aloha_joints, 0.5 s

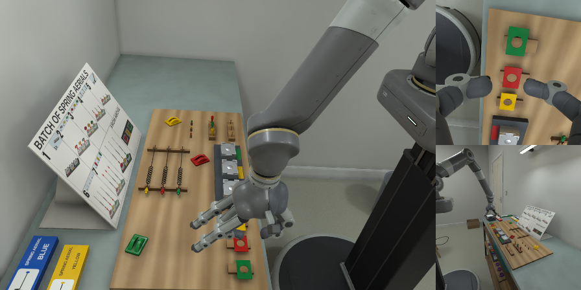R joints -37 48 -15 108 17 32 -5, 521 217 101, -1 0 -100, 100 3 -1, 36, tips 0 -31 158, 30 124 157, 0 28 160, -30 124 157. Torso joints 916. Base. Camera 686 673 708, -12 -79 -60, -99 9 8
[-0.652, 0.838, -0.258, 1.888, 0.296, 0.552, -0.083, 0.24, 0.000, -0.031, 0.158, 0.030, 0.124, 0.157, 0.000, 0.028, 0.160, -0.030, 0.124, 0.157, 0.916, 0.000, 0.000, 0.000]

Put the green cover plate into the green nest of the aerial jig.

[-0.719, 0.882, -0.285, 1.817, 0.317, 0.590, 0.027, 0.24, 0.000, -0.031, 0.158, 0.030, 0.125, 0.157, 0.000, 0.029, 0.161, -0.030, 0.125, 0.157, 0.916, 0.000, 0.000, 0.000]
